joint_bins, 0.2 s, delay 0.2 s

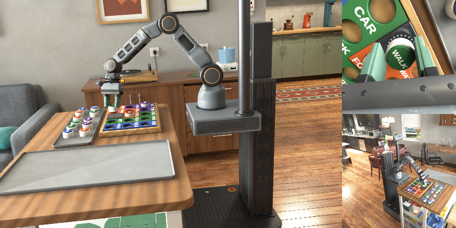R joints 4 30 99 24 48 90, 553 21 895, 11 29 -95, 94 -34 1, 44. Torso joints 440. Base. Camera 337 1562 1291, -4 -96 -29, -100 6 -7

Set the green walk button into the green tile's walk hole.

116 104 166 134 112 132 94 128 128 128 128
